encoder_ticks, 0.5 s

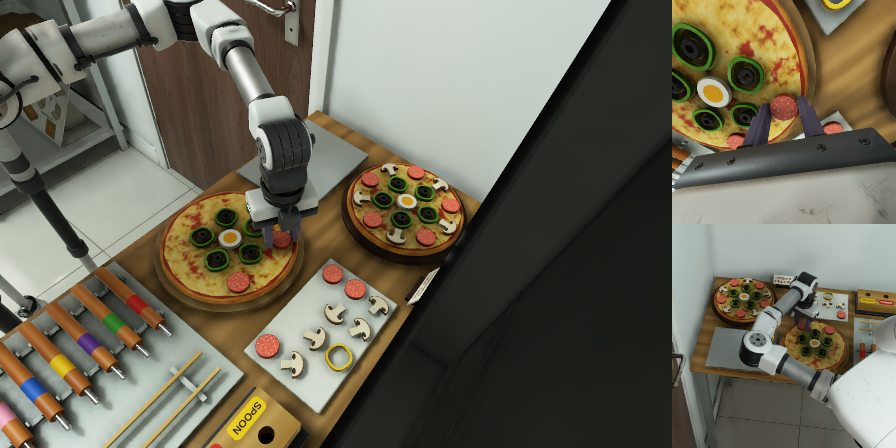R joints -33 99 93 105 81 85 3, 699 -168 52, -1 0 -100, 96 27 -1, 37. Torso joints 564. Base. Camera 669 -612 674, 17 59 -79, 98 -14 11
1676,3179,3102,3247,2969,3019,2078,37,564,0,0,2048

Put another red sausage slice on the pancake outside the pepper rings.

1677,3172,3111,3248,2978,3011,2077,45,564,0,0,2048
